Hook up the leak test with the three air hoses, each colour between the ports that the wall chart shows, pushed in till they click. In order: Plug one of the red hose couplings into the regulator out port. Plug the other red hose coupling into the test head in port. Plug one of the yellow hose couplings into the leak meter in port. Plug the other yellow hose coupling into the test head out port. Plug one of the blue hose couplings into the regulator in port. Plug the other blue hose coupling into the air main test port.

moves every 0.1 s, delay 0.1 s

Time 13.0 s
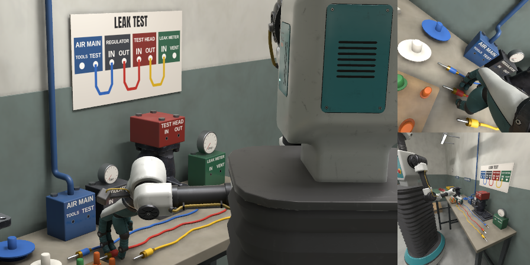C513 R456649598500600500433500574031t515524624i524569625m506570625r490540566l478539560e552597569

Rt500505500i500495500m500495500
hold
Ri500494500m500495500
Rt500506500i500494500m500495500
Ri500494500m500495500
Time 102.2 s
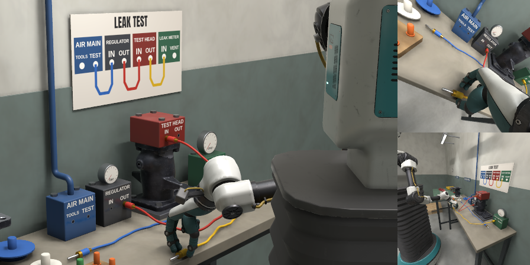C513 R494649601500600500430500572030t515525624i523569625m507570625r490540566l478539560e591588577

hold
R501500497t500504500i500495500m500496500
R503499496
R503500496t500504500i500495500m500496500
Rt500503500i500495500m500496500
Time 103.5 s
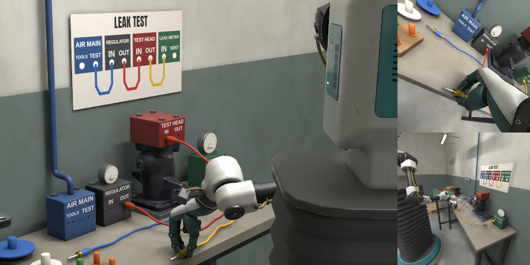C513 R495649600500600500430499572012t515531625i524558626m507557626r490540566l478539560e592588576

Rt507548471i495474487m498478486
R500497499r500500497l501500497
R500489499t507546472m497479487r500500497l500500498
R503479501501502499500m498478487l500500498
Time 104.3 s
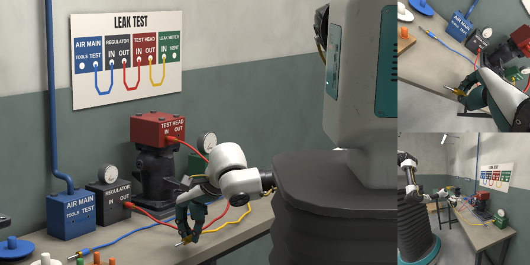C513 R502638603504600506437498577008t515535624i524558626m506557625r490540559l479540554e597582583

R532471515512515495500
R527469518514515496500t507547472i494472487m498476486r499501498l500501498
R522468520514514498500
R516466522515514500500
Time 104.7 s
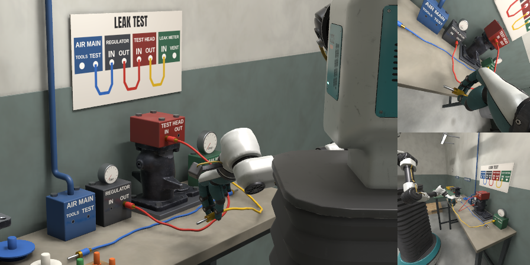C513 R515627610511597521454486587008t515535624i524557626m506557625r490541557l478541552e601576589

R510465524516513501500t508548471i493472485m498476485r500502499l500501499
R502464527516512502500
R494462529516511504500
R487462531516510505500
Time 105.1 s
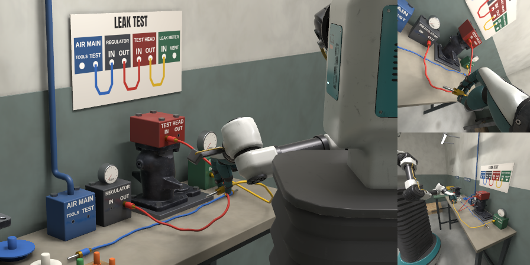C513 R518613621514591539470467589008t515534624i525556626m507557625r490543556l478542551e596570598

R481464533515510507500
R476465535513510508500
R473467538511510509500
R473471540508510509500
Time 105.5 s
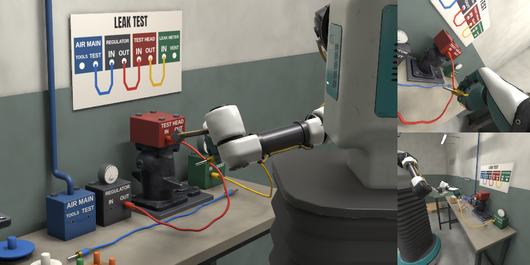C513 R510598636511584554486448584008t514534624i525556626m507557625r490543556l478542551e585565607

R474475543504512511500
R479480542499514511500
R486488536495515510500
R492495530492515509500
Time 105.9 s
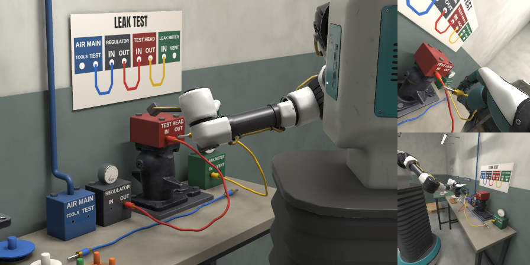C513 R501590653509584554509445583008t515534624i525556626m507557625r490543556l478542551e573557614

R497499524490515508500
R500501519489514507500
R502504515489515507500
R504506512489515507500
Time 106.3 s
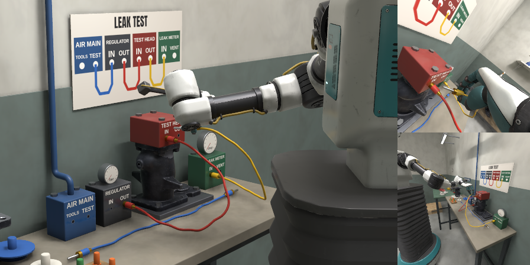C513 R500591662509591540532460586008t515534624i525556626m507557625r490543556l478542551e568553616

R506507509489514507500
R507506507489514506500
R507506504488515506500
R507507502488515506500
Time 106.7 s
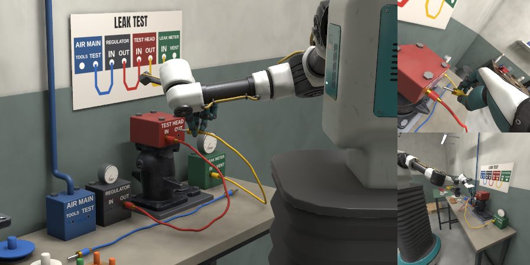C513 R502594666507597523552477582008t514534624i525556626m507557625r490543556l478542551e565548618

R508507500488515505500
R507507499489515505500
R506506499490514505500
R502504503492511504500
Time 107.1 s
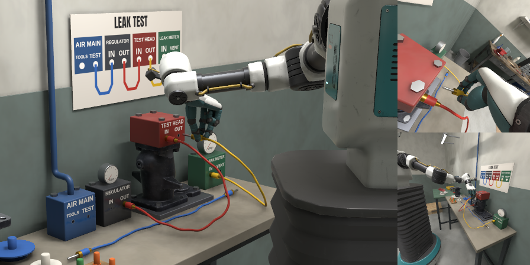C513 R504598666503600506569494572008t514534624i525556626m507557625r490543556l478542551e563545619

R496501507495506502500
R492501507
R493499504
R496498501
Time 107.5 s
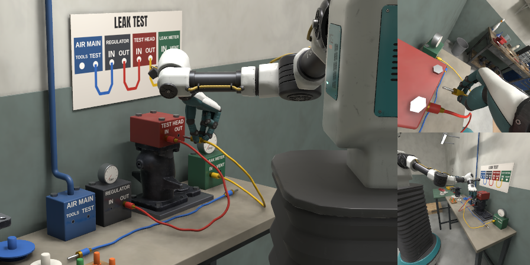C513 R502600668500600499575500567008t514534624i525556626m507557625r490543556l478542551e556554615

hold
R500498499
hold
hold
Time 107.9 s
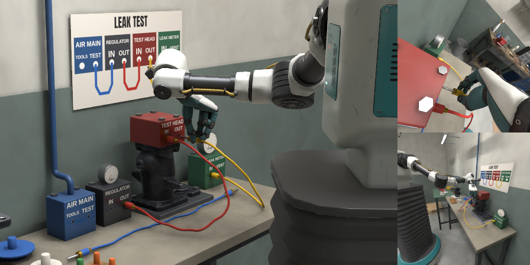C513 R501600669500600500575500567008t514534624i525556626m507557625r490543556l478542551e555555614

hold
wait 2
R502497498
hold
hold
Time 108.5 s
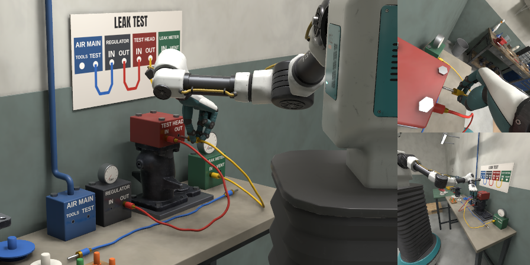C513 R501599669500600500574500567008t514534624i525556626m507557625r490543556l478542551e556554615

hold
R500497500500502500500
R499496501499503499500
R498496502499504499500
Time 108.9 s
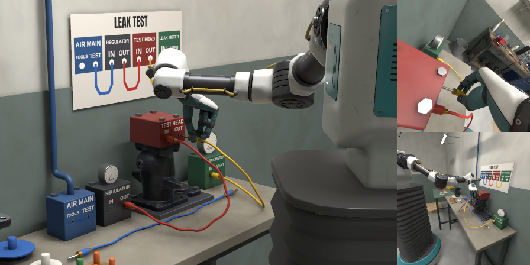C513 R501599669500600500576500565008t514534624i525556626m507557625r490543556l478542551e554556614

R498496501499503499500
R497497502500502499500
R497498502
R497498502
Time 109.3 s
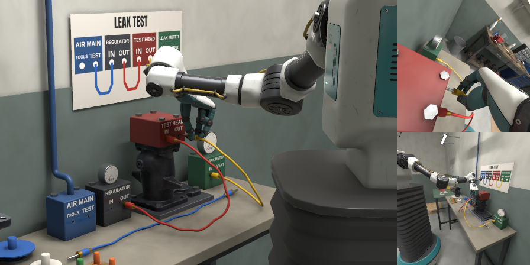C513 R500598670502600499578500563008t514534624i525556626m507557625r490543556l478542551e548558611

R497498501
R497498501
R498498501
hold
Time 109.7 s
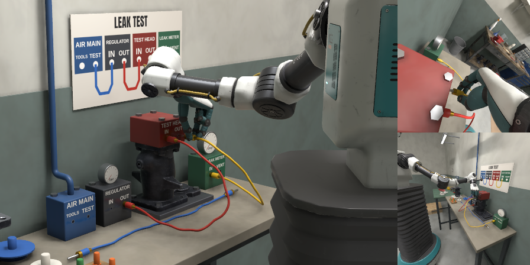C513 R498599671502600499578499563008t514534624i525556626m507557625r490543556l478542551e545559609

hold
hold
hold
R498497501
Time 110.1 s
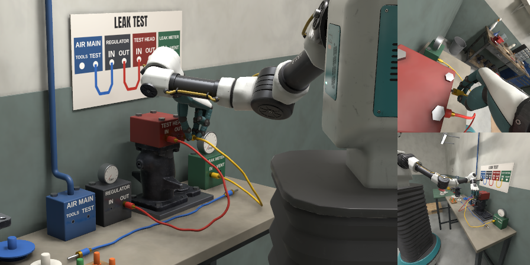C513 R498599672502600499578499563008t514534624i525556626m507557625r490543556l478542551e545559609

R495497502
R493497502
R493497502
R492497504501500501500
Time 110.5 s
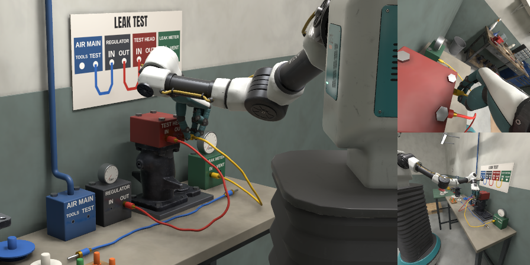C513 R497598672503600498578499562007t513534624i525556626m507557626r490543556l478542551e540559607

R491497505
R489497506
R488498506
R486498506
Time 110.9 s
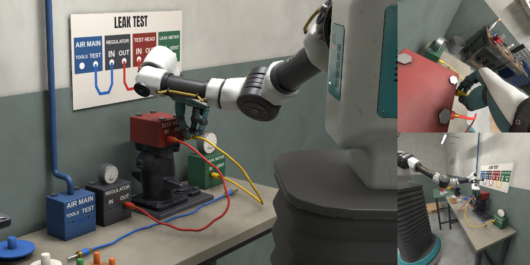C513 R496599674503600498579499562007t511535624i525556626m506557626r490543556l478542551e535559605

R486498505
R486496504
R485495504
R484496507
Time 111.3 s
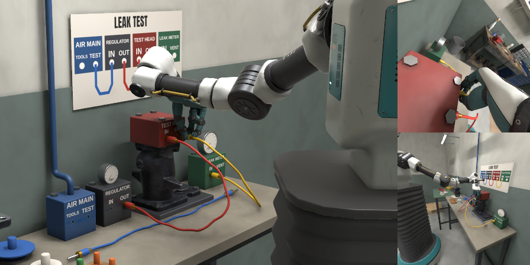C513 R495599674503600498579499561007t510536624i525556626m506558626r490543556l478542551e530558603

R483496509
R483496508
R484496508
R489496506
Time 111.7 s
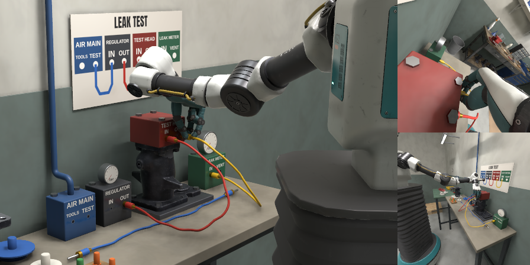C513 R494599675504600497580498560006t509537623i525557626m505560627r490543556l478542551e526556602

R494497504
R497497503
R498497502
R497496502
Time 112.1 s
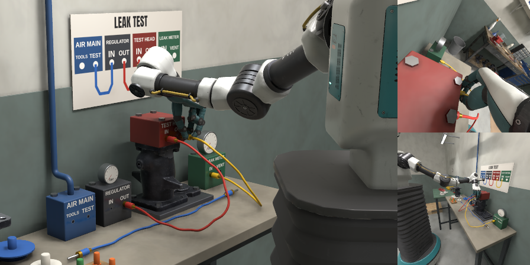C513 R495599674503600498579499561007t510536623i525556626m506559627r490543556l478542551e532558604

hold
R496497502
hold
hold
